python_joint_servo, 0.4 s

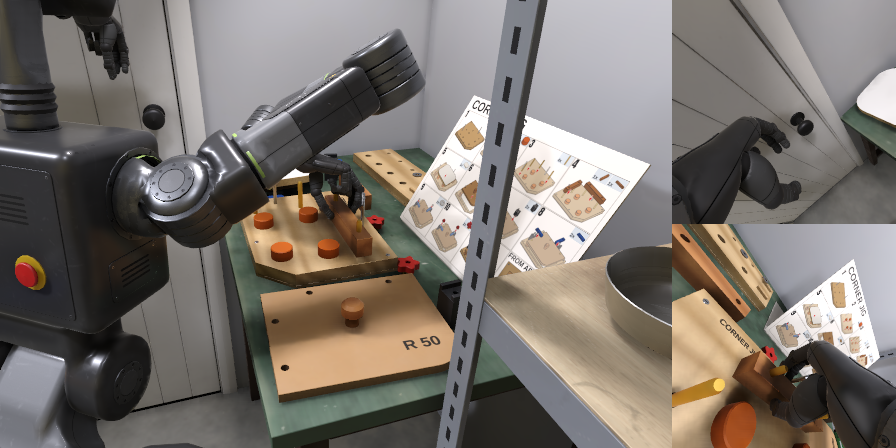R joints 133 41 -132 126 -102 108 -55, 399 -323 61, -19 -35 -92, 55 -81 20, 29, tips 14 24 124, 24 67 126, 6 69 126, -10 43 56, -21 38 54. L joints 157 40 -107 110 102 -97 87, 419 183 304, 0 0 -100, -90 -43 0, 49, tips 15 -15 124, 23 -78 125, 6 -79 125, -10 -40 66, -22 -39 60. Torso joints 208. Base. Camera -436 -577 492, 84 27 -47, 30 -95 1
right.servo_j([2.328, 0.717, -2.304, 2.200, -1.780, 1.884, -0.957])
right.gripper.move(0.029)
right.move_thumb(0.014, 0.024, 0.124)
right.move_index(0.024, 0.067, 0.126)
right.move_middle(0.006, 0.069, 0.126)
right.move_ring(-0.010, 0.043, 0.056)
right.move_little(-0.021, 0.038, 0.054)
left.servo_j([2.741, 0.699, -1.876, 1.926, 1.777, -1.686, 1.517])
left.gripper.move(0.049)
left.move_thumb(0.015, -0.015, 0.124)
left.move_index(0.023, -0.078, 0.125)
left.move_middle(0.006, -0.079, 0.125)
left.move_ring(-0.010, -0.040, 0.066)
left.move_little(-0.022, -0.039, 0.060)
torso.move(0.208)
base.move(0.000, 0.000, 0.000)

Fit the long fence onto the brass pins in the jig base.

right.servo_j([2.377, 0.727, -2.280, 2.194, -1.745, 1.911, -1.004])
right.gripper.move(0.051)
right.move_thumb(0.015, 0.013, 0.124)
right.move_index(0.024, 0.080, 0.126)
right.move_middle(0.007, 0.081, 0.126)
right.move_ring(-0.010, 0.041, 0.062)
right.move_little(-0.021, 0.039, 0.058)
left.gripper.move(0.048)
left.move_index(0.023, -0.077, 0.125)
left.move_little(-0.021, -0.039, 0.060)
base.move(0.000, 0.000, 0.001)
